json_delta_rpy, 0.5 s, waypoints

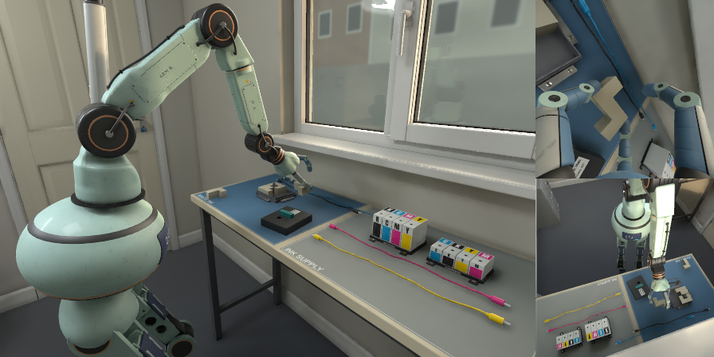R 568 191 108, 73 25 -64, 60 -68 42, 72, tips 0 -47 146, 32 18 146, -41 24 147. Base. Camera 154 -797 458, 25 92 -31, 96 -28 -3

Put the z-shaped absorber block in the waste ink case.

{"arm": {"position": {"x": -23.9, "y": 55.5, "z": 0.6}, "rotation": {"roll": 4.4, "pitch": -1.0, "yaw": 34.0}, "grip": 0.40, "thumb": {"thumb_x": 0.0, "thumb_y": 6.3, "thumb_z": -0.8}, "index": {"index_x": 0.7, "index_y": 0.2, "index_z": -0.4}, "middle": {"middle_x": 5.7, "middle_y": -8.1, "middle_z": -1.0}}, "base": {"forward": -0.1, "left": -0.2, "turn_left": 0.0}}
